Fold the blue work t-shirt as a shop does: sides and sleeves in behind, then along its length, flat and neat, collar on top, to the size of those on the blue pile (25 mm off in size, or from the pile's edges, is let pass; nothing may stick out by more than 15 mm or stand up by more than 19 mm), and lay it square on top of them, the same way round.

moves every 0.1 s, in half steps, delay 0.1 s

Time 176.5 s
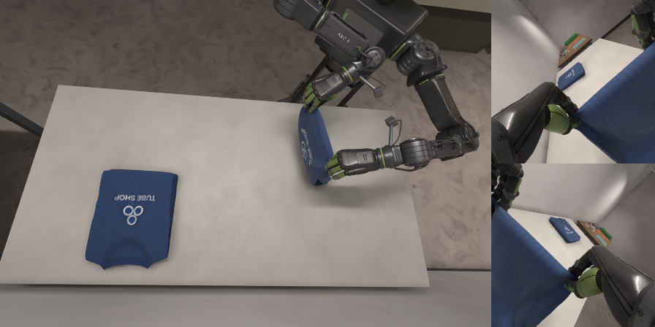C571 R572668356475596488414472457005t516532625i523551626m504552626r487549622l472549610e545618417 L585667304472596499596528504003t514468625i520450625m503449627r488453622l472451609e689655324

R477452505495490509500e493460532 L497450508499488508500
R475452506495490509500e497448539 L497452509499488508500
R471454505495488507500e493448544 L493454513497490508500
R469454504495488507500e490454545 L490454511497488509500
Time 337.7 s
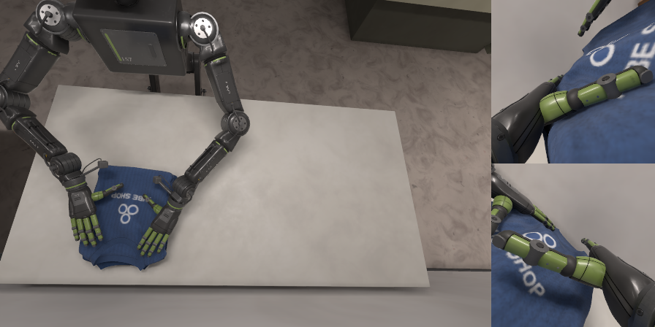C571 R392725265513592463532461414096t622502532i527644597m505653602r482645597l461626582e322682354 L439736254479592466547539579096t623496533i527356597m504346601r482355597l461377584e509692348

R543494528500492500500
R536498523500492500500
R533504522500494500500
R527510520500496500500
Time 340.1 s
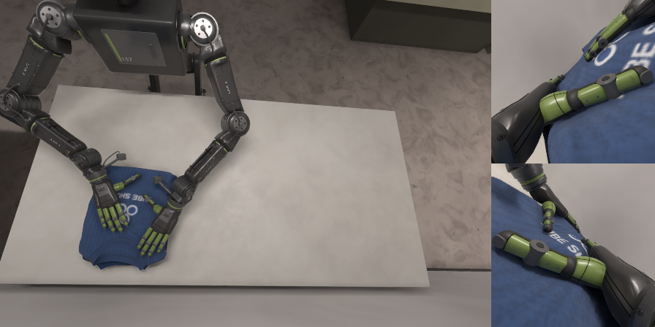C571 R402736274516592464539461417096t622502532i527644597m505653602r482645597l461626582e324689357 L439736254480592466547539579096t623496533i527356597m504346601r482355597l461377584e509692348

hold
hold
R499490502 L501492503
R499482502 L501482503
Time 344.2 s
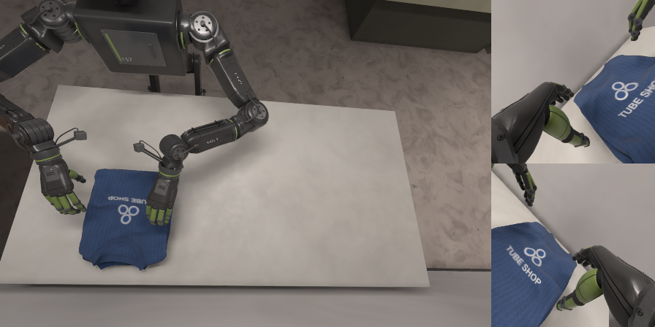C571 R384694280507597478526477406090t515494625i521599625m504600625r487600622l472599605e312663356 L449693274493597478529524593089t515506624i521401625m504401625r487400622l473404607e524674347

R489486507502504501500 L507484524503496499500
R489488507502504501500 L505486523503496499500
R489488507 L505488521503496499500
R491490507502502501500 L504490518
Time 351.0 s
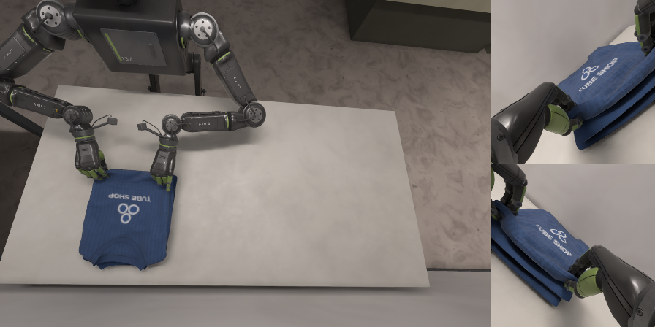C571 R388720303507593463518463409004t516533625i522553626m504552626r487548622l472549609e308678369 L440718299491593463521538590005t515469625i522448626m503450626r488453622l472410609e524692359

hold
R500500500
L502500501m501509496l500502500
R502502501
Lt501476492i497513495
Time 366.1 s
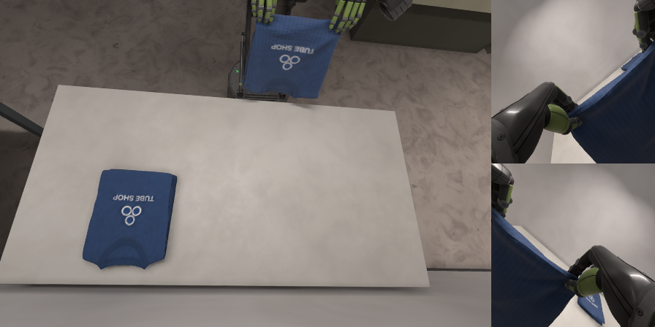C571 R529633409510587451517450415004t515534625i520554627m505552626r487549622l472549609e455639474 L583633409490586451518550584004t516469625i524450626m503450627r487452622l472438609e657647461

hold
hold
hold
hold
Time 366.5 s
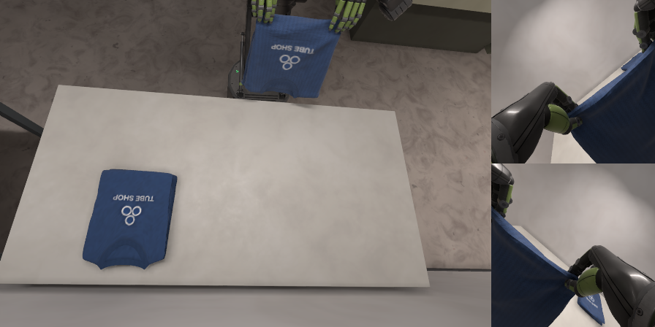C571 R529633409510587451517450415004t515534625i520554627m505552626r487549622l472549609e455639474 L583633409489586451518550584004t516469625i524450626m503450627r487452622l472438609e657647461

hold
hold
R501498515 L501500515
R500500530502500501500 L500500530502500501500
R500502536 L500502536503500499500
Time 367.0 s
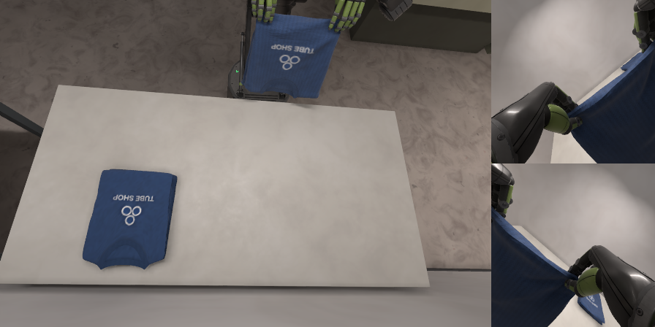C571 R529633412510587451517450415004t515534625i520554627m505552626r487549622l472549609e454639475 L583634412489587451518550585004t516469625i524450626m503450627r487452622l472438609e657647461

R499506538502500501500 L501504539503500499500
R499510538504500501500 L501508539
R500510536504500501500 L502512537504502499500
R501512534504500501500 L501514532
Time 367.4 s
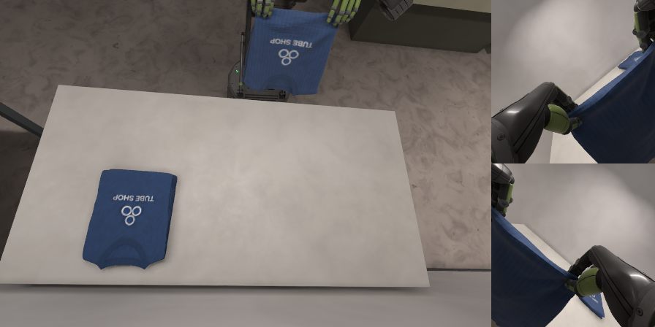C571 R528635420509588453518452414004t515534625i520554627m505552626r487549622l472549609e452639477 L583636420490588453519548586004t516469625i524450626m503450627r487452622l472438609e658647461

R502516530504500499500 L501516528504500499500
R501520522504500501500 L501518522505500498500
R500522513506500502500 L499522515505500498500
R500528506508500501500 L500528506507500498500
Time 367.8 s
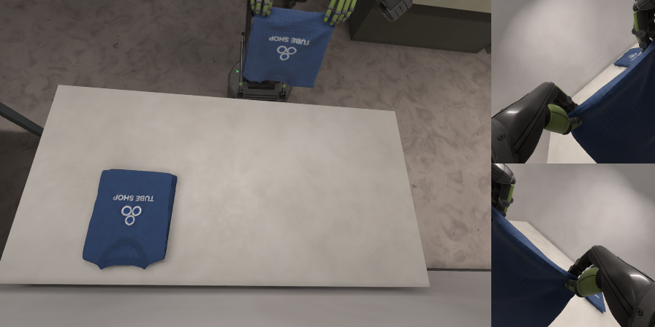C571 R528640425509589456518455412004t515534625i520554626m505552626r487549622l472549609e451640478 L583641424490589456519545587004t516469625i524450626m503450627r487452622l472438609e658649461

R501534504510500501500 L501534504509500499500
R503540503509500503500 L503540503509500499500
R503544503509500503500 L503544503510500497500
R501546503510500501500e494514504 L501546503510500497500
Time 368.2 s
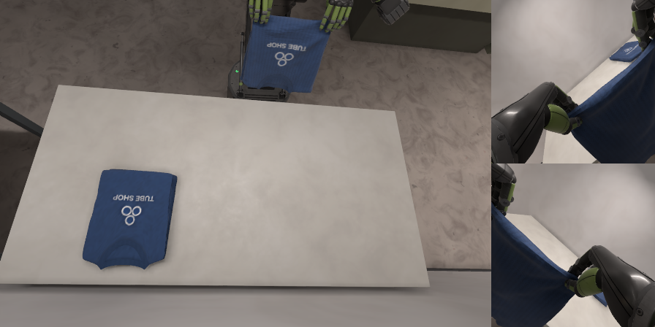C571 R528649425508592463518462409004t515534625i520553626m505552626r487549622l472549609e451643478 L583650425492592462520538590004t516469625i524450626m503450627r487452622l472438609e659654462

R500546500510500501500e494512504 L499548502510500497500e505518504
R501548496508500503500 L499548496509500499500
R501548490506500502500 L501548490507500498500
R502552482508500503500 L502552482507500498500
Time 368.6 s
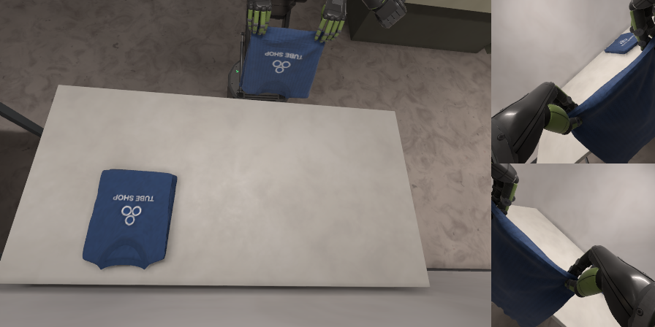C571 R528661424507595469519468407004t515534625i520553626m505552626r487549622l472549609e450647479 L583661423493595469520532593004t516469626i524450625m503450627r487453622l472438609e660659463

R500550475508500503500 L502552475507500498500
R502546471506500500500 L502546471507500498500
R502540471506500500500 L500540470506500500500
R500532470504500501500 L500532470504500499500
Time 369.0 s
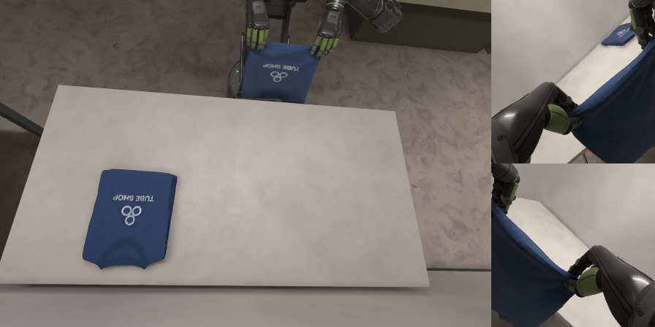C571 R528672418506596474519474405004t515534625i520553626m505552626r487549622l472549609e451652477 L583672417494596474521526594004t516469626i524451625m503450627r487453622l472438609e660665464

R502524471504500501500 L502526471503500499500
R502520471 L501522473503500499500t501473491
R502518471502500501500 L502520471504500499500
R500516470504500501500 L502516471
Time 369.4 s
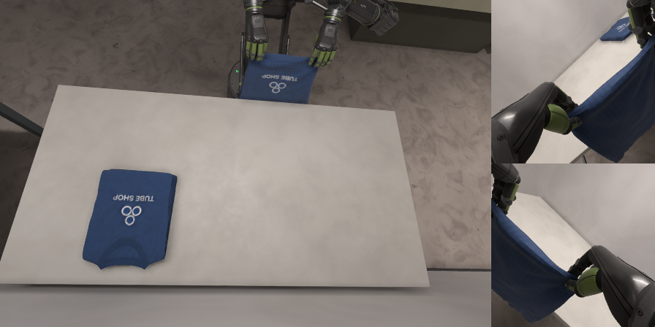C571 R528677411505597477519476405004t515533625i520553626m505552626r487549622l472549609e453655475 L583678410495597477521523595004t516469626i524451625m503450627r487453622l472438609e659667464

R500512470e513500488 L502514471502500501500
R501510473502500501500e510498489 L501510473502500501500e493496495
R500506475502500501500 L500506475503500499500e493494495
R500504477 L500502477
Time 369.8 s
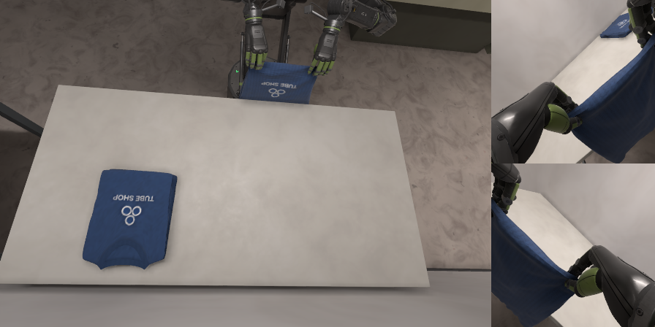C571 R528680404504598479520479404004t515533625i520553626m505552626r487549622l472549609e455655473 L583681403495598479521521595004t516469626i524450625m503450627r487453622l472438609e658667463

R501502479502502501500 L500504481
R501500490 L501502490500500500500i496513494
R503496499 L503498499
Li495512495
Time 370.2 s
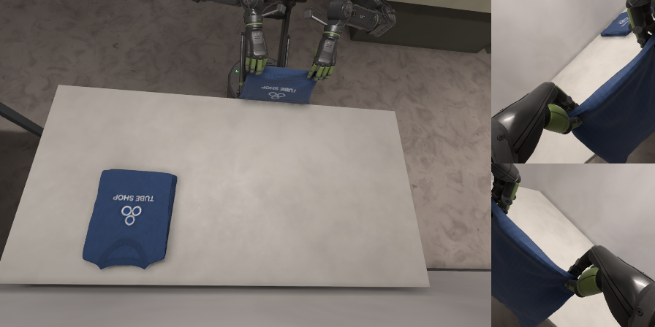C571 R528681401504598480519480404004t515533625i520553626m505552626r487549622l472549609e457655472 L583682400495598480521521596003t516469626i527451625m503450627r487452622l472438609e657668462

hold
hold
B506500500
B517500500
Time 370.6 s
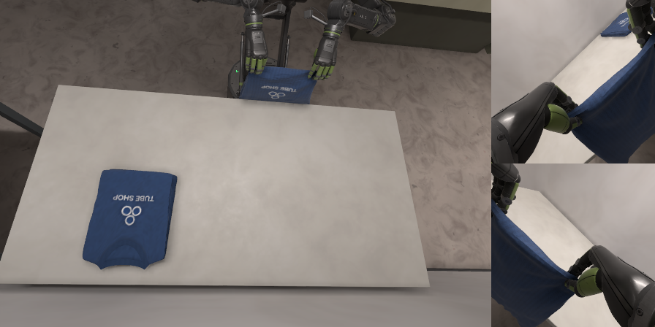C571 R528680401504598480519479404004t515533625i520553626m505552626r487549622l472549609e457655471 L583681400495598479521521595004t516469626i524450625m503450627r487453622l472438609e657668462

L501500496 B530500500
B539500500
B545500500
B547500500
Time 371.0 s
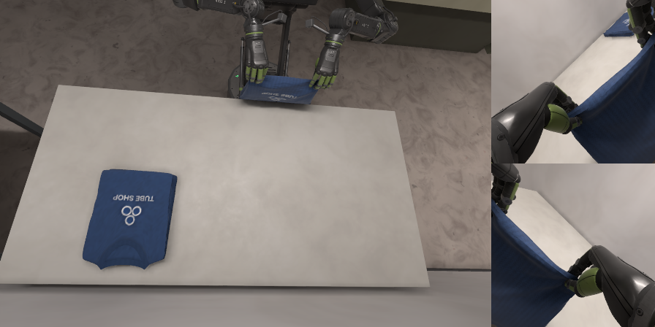C571 R529681384504598480519479404004t515533625i520553626m505552626r487549622l472549609e457655455 L583682384495598480521521596004t516469626i524450625m503450627r487453622l472438609e657668446

B544500500
B536500500
B526500500
B514500500
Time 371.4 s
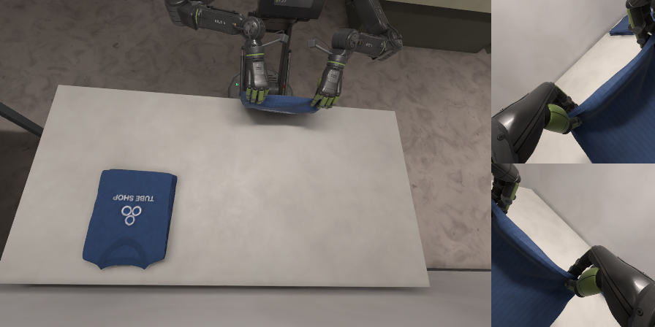C571 R529681367504598480519480404004t515533625i520553626m505552626r487549622l472549609e457655439 L583682366495598480521521596004t516469626i524450625m503450627r487453622l472438609e658667429

hold
hold
hold
hold
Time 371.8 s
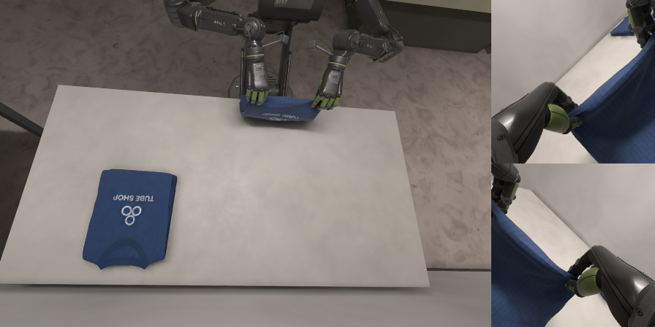C571 R529680368504598479519479404004t515533625i520553626m505552626r487549622l472549609e457655438 L583681367495598479521522595004t516469626i524450625m503450627r487453622l472438609e658667429

hold
hold
hold
hold
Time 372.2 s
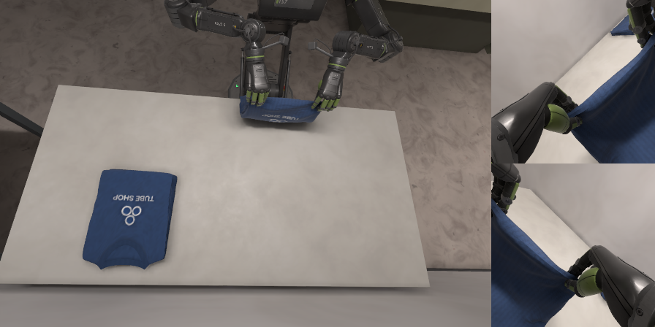C571 R529681367504598480519480404004t515533625i520553626m505552626r487549622l472549609e457655437 L583682366495598480521521596004t516469626i524450625m503450627r487453622l472438609e657667429

hold
hold
hold
hold
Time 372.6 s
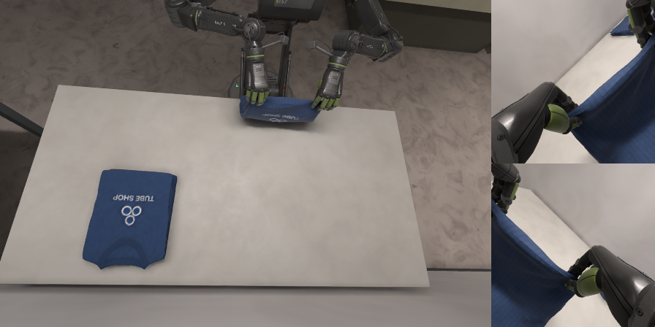C571 R529681367504598480519479404004t515533625i520553626m505552626r487549622l472549609e457655437 L583682366495598479521521596004t516469626i524450625m503450627r487453622l472438609e658667429

hold
R501498503
R502498501 L500498500
R500502494 L500502494
R501506485 L501506485
R501510479498500499500 L501510479498500499500
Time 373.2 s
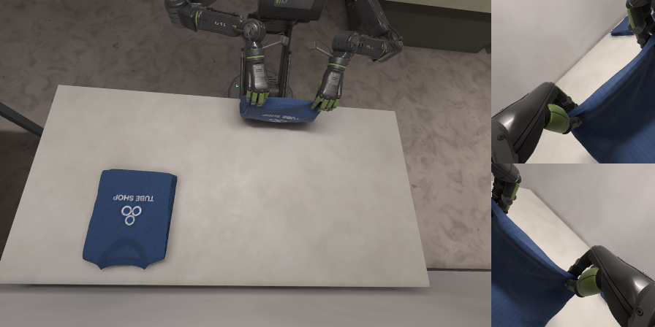C571 R529681365504598480519479404004t515533625i520553626m505552626r487549622l472549609e458655437 L583682365495598479521521596004t516469626i524450625m503450627r487453622l472438609e657668428

R500510477 L502512477
R500512475496500501500 L502514475497500501500
R501514473 L503514473
R502516471 L502516471496500501500
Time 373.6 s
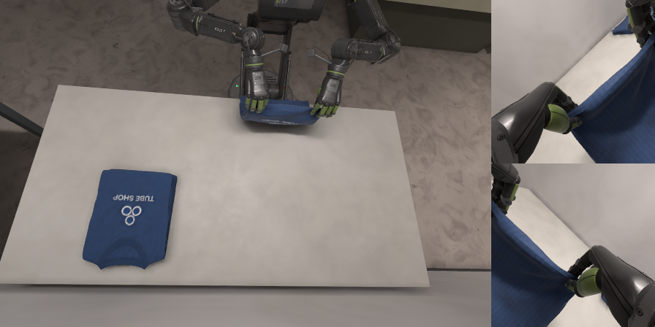C571 R529685360504597478519478404004t515534625i520553626m505552626r487549622l472549609e460657435 L583685359495598478521522595004t516469626i524450625m503450627r487453622l472438609e655669428

R501518468496500499500 L502520469
R501522468494498498500 L503524467496500501500
R499524466494500500500 L501524466496500501500
R500526464494500500500 L501526466493500502500
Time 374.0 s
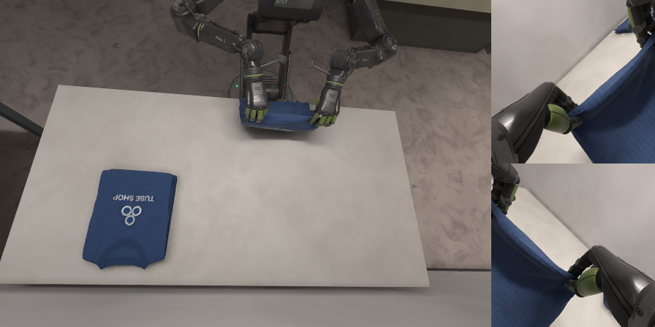C571 R529690352505597476520475405004t515534625i520553626m505552626r487549622l472549609e463661434 L583690351495597476521525595004t516469626i524450626m503450627r487453622l472438609e653672428

R502530465494500498500 L502530465493500502500
R500532464492500497500 L502534465493500502500
R500534464492500499500e515518493 L502536465493500502500
R500536464492500499500e519516490 L503538463491500501500
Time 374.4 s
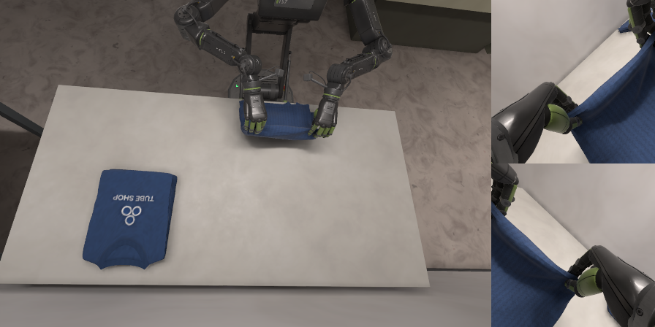C571 R529697343506596471519471406004t515534625i520553626m505552626r487549622l472549609e466665432 L583698343494596471521529593004t516469626i524450626m503450627r487453622l472438609e650676428

R501536462492500499500 L500538464491500501500
R502538465492500497500 L502538465493500502500
R502536465492500497500 L502538465493500502500e478508496
R502536465494500500500 L501538466493500502500
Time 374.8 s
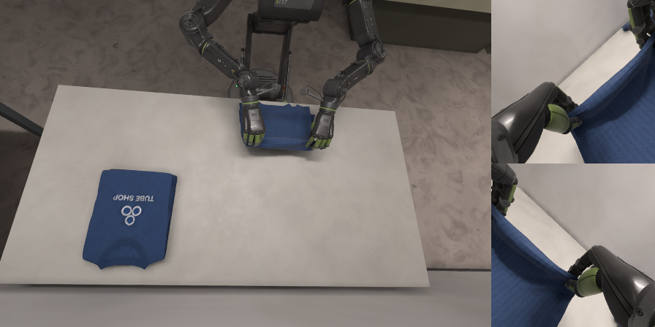C571 R529706334507594466519465408004t515534625i520553626m505552626r487549622l472549609e470669430 L583707334492594467520534592004t516469626i524450626m503450627r487453622l472438609e646679427

R499534466492502499500 L501534466491500501500
R501532468492502497500 L501534468491500501500
R501528468492500497500 L502530469491500501500
R500528470492500499500 L502530471491500501500
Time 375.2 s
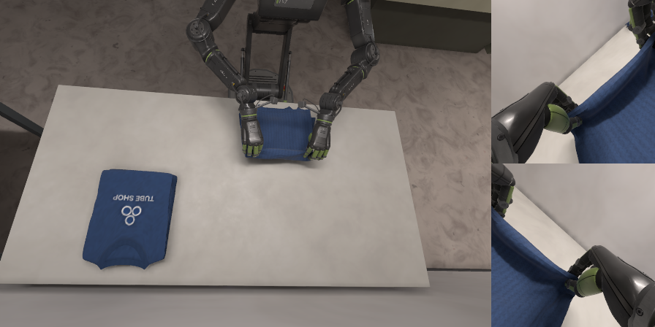C571 R529714326508592462518461410004t515534625i520553626m505552626r487549622l472549609e476674428 L583715326491592461520540590004t516469626i524450626m503450627r487453622l472438609e640682427

R501528473492500499500 L501528473493500502500
R500526475492500499500 L502526475493498502500
R500522477492500499500 L501522479493498502500
R501518479494500498500 L500520481493500502500
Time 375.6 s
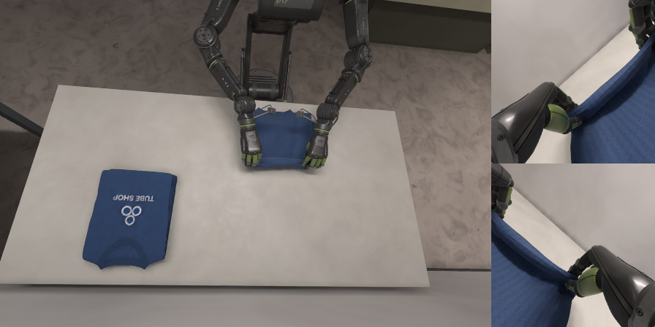C571 R528720319509590457518456412004t515534625i520553626m505552626r487549622l472549609e482678427 L583721319491590457519544588004t516468626i524450626m503450627r487453622l472438609e633683426

R501514485494500498500 L501516485
R500508494 L502508494
L502500501498500499500
hold
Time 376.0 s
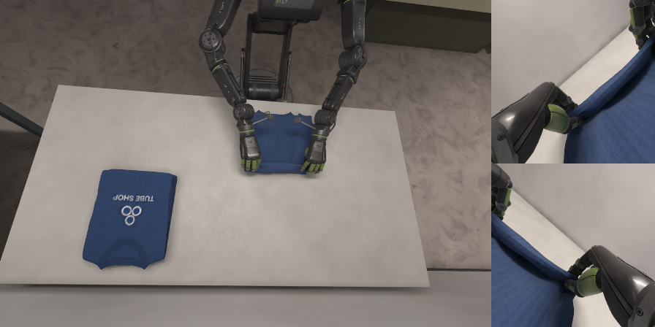C571 R528723316510588454518453414004t515534625i520554626m505552626r487549622l472549609e485679426 L583724316490589455519546586004t516468626i524450626m503450627r487453622l472438609e630684426

hold
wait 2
Rt502523492i499486495r500499500 Lt502474491i496512495r500499500
Rt501512496i500497498m499503499r499509501l498508501 Lt500486495i497501499m501498498r499493501l499494501
Rt500491499i501515500m499518500r499523502l497521502 Lt500507499i499483502m501482500r497476502l500489502
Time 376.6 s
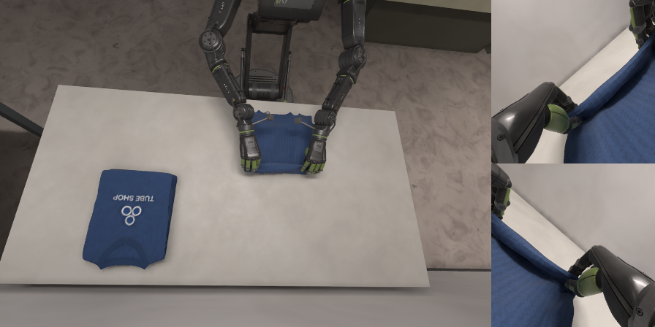C571 R528723316510588454518453414005t515534625i520554627m505554626r487551622l472551610e485679426 L583724316490588454519547586004t515468625i522449626m503448627r487451622l472437609e630684426

Rt500478500i501525500m499528501r500530500l499529501 L501496503t500519499i500472501m501469500r500469500l500484501
Rt500475500i500527498m500522500r501519499l502526498 Lt500522499i499469498m501475499r501478500l500485500
Rt500484500i500517498m500513499r502508498 Li499480497m500488498r502488498l501488499
Rr501506499l502507498 Li499492498m500495498r501494499
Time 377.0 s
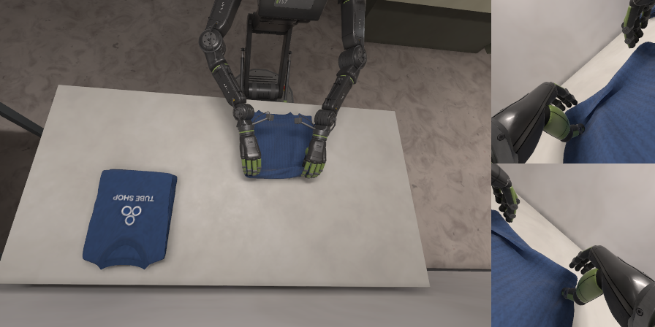C571 R528723316510588454518453414054t515512625i521581626m504580626r487577622l472582609e485679426 L583724316490588454519547586053t515487624i521419626m504420626r487421622l471418610e630684426

Rt500499500i500501500 Lt500504500i500499500
Lt500503500m500498500
Rt500501500
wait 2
R501496503
R502494505 L501496504
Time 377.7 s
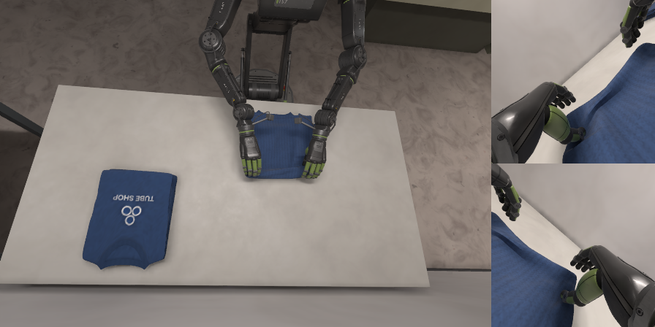C571 R528723316510588454518453414056t515511625i521582626m504582625r487582622l472585609e485679426 L583724316490588454519547586057t515490624i521418626m504417625r487417622l472415610e630684426

L501494504t500501501
R501494504 L501494504
R501492504502500501500 L501492504
R501486504 L501486504502500501500
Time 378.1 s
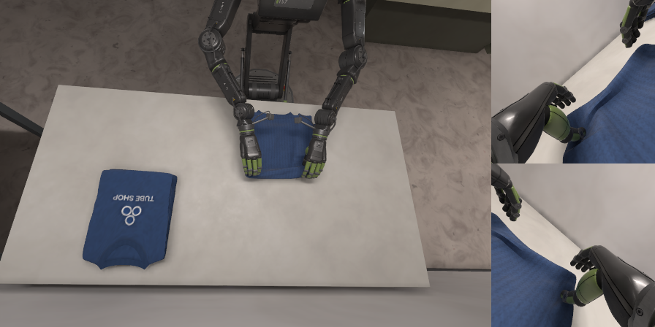C571 R528722317510589454518453413056t515511625i521582626m504582625r487582622l472585609e484679426 L583723316490588454519547586057t515490625i521418626m504417625r487417622l472415610e631684426

R501480504504500501500 L501480504504500501500
R501474504 L500474506504500499500t500499500
R502470505504500501500 L500470506
R501468509504500501500 L502466507503500499500
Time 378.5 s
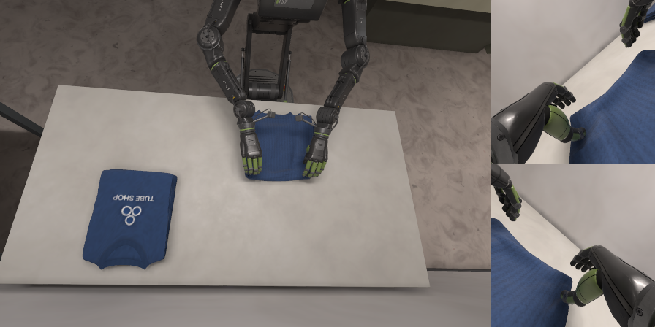C571 R528718317509590457518456412056t515511625i521582626m504582625r487583622l472585609e483675425 L583719317491590457519544588057t515490625i521418626m504417625r487417622l472415610e632681425

R500466511504500501500 L501464509504500499500
R500464513e489474496 L500464513
R502464513504500501500 L499464515503500499500
R502466513 L502466513503500499500
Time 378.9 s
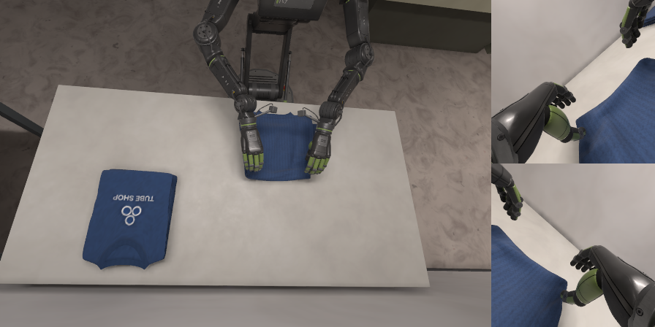C571 R528711319508591459518458411056t515511625i521582626m504582625r487583622l472585609e480670425 L583711319491591459520542589057t515489625i521418626m504417625r487417622l472415610e636678424

R502472511502500501500 L502470511e511482493
R501482509 L502482507502500501500
R501492504
hold
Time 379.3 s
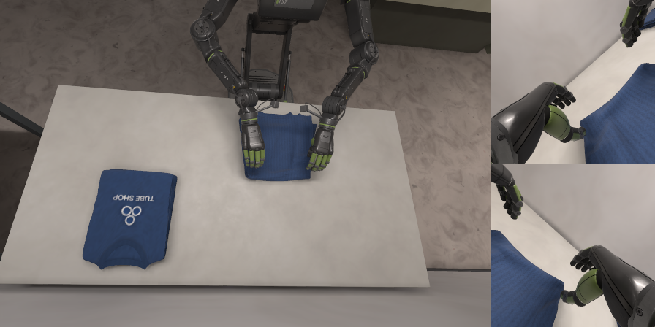C571 R528707321508591460518459411056t515511625i521582626m504582625r487583622l472585609e478668425 L583708320491591460520541589057t515489625i521418626m504417625r487417622l472415610e638676424

hold
R502494520498500499500t500505500i500495500m500495500r500495500l500494500 L502492520498500499500t500496500i500505500m500505500r500505500l500504500
R501490539 L501490539496500501500
R499490551496500499500t500505500i500495500m500495500r500495500 L502490549t500496500i500505500m500505500r500505500
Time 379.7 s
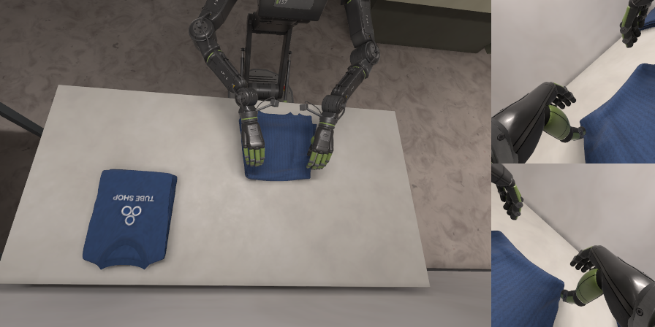C571 R528706324508591459518458411049t515515625i521578626m504579625r487579622l472580609e475669427 L583707324491591459519542589050t515487625i521422626m504421625r487421622l472419610e641678425

R502492556496500499500t500503500m500499500 L502490556496500501500t500500499i500501500m500501500r500502500l500503500
R501492562496500499500t500509498i500495499m500498499 L501492562496500501500t500494499i500503499m500502499
R500494566494500498500t500501500i500500499m500499500 L501494564495500502500t500497500i500501500m500501500
R501496570494500498500i500501500e461510533 L501494568495500502500t500495500i500503500m500502500
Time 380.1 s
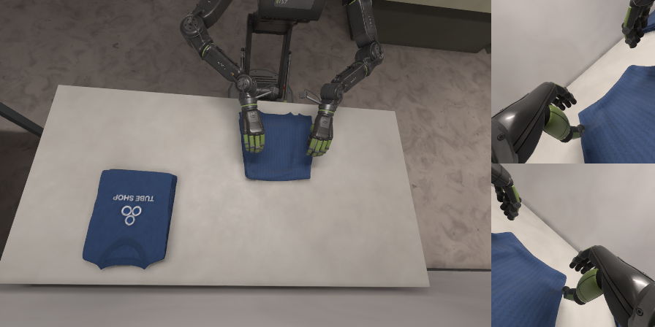C571 R528705337509589455518454413039t515521624i521574625m504576625r488577622l472579609e466673434 L583706336490589455519546587043t515482624i521425625m504424625r487423622l472421610e650683431

R502498573494500498500 L502496573494500500500t500501500i500499500m500500501
R501498575494500500500 L501496575494500500500e536518530
R501500577494500500500t500499500 L501498577493500502500m500499500e534516529
R500500578494500498500 L500502578493500502500
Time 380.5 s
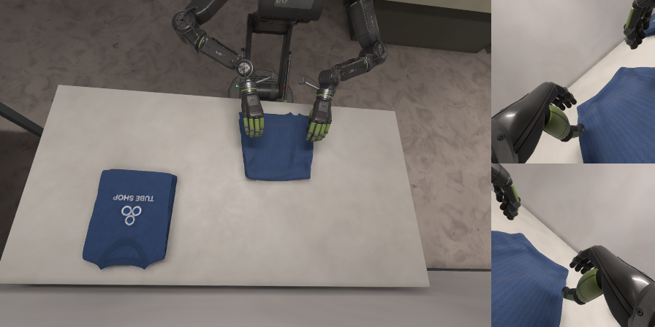C571 R529704353509586451517450415043t515518625i521576625m504576625r488577622l472579609e458676443 L583705353489586451518550584044t515483624i521424625m504424626r487423622l472421610e659688438

R500506578492498497500 L500506578493502502500
R501510577492498497500 L501508575493502502500
R501514575492500499500e478514537 L502514573493500502500
R501518570492500499500e481512536 L501518570493500502500
